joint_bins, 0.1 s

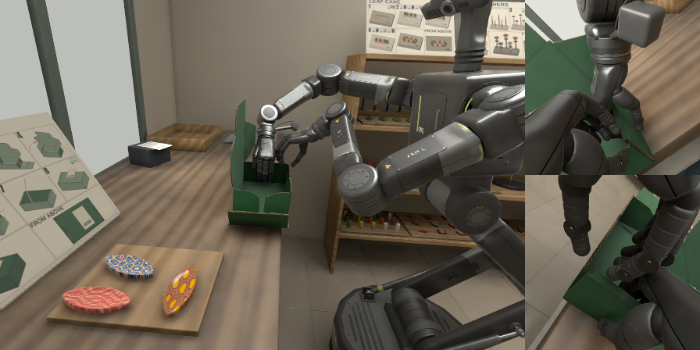R joints 106 26 -126 72 -30 47 102, 550 -94 801, 0 0 -100, -4 100 0, 5, tips 19 38 123, 21 57 125, 4 58 125, -12 58 122, -27 57 109. L joints 61 2 -67 106 5 -103 66, 485 -83 868, 25 -1 -97, -97 7 -25, 24, tips 15 -27 124, 21 -66 125, 4 -66 125, -13 -66 122, -27 -69 110. Torso joints 217. Base. Camera 506 849 1167, 6 -93 -35, -100 -8 4

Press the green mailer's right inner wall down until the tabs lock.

128 128 128 128 128 128 128 0 128 128 128 128 128 128 128 128 128 128 128 128 128 128 128 128 128 128 128 128 128 128 63 128 128 128 128 128 128 128 128 128 128 128 128 128 128 128 128 128 128 128
